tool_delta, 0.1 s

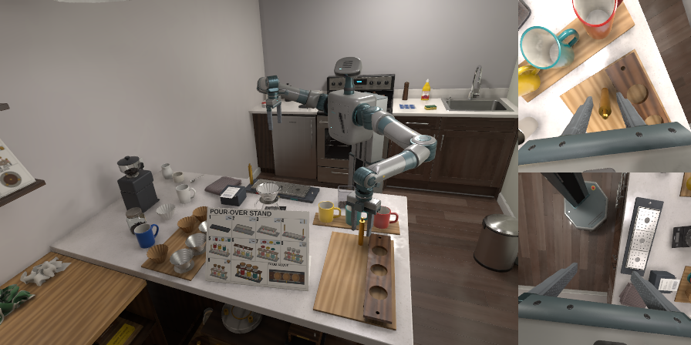R 48 565 1783, 0 100 0, -43 0 -90, 128. L 365 836 1034, 0 100 0, 72 0 -69, 56. Base. Camera 923, -4 45 89, 100 10 0

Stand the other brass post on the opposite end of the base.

R500500500 L500500501500500500460 B500500500
